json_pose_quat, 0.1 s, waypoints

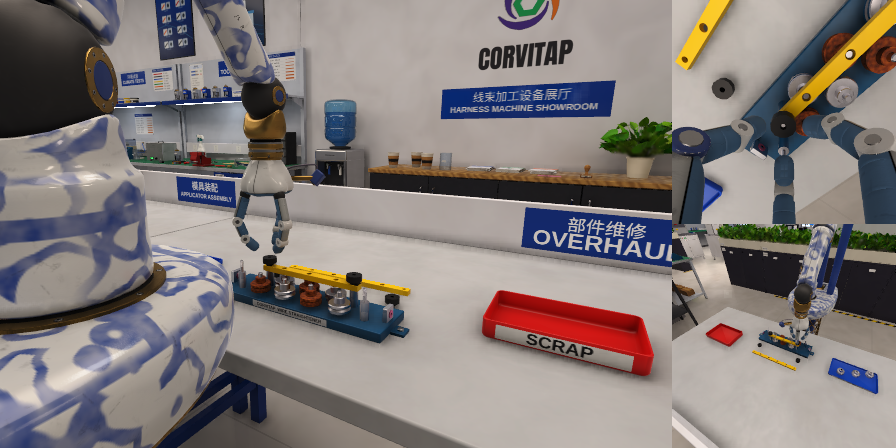R 441 101 918, 0 0 -100, -98 -21 0, 36, tips 0 -26 146, 23 13 147, -22 13 146. Base. Camera -94 -361 1111, 84 50 -22, 52 -86 0
{"arm": {"position": [0.441, 0.101, 0.918], "rotation": [0.000, 0.777, -0.630, 0.001], "gripper": 0.036, "thumb": [0.000, -0.026, 0.146], "index": [0.023, 0.013, 0.147], "middle": [-0.022, 0.013, 0.146]}, "base": [0.000, 0.000, 0.000]}

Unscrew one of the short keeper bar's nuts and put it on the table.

{"arm": {"position": [0.441, 0.101, 0.901], "rotation": [0.001, 0.780, -0.626, 0.002], "index": [0.022, 0.013, 0.146], "middle": [-0.023, 0.013, 0.146]}, "base": [0.000, 0.001, 0.000]}
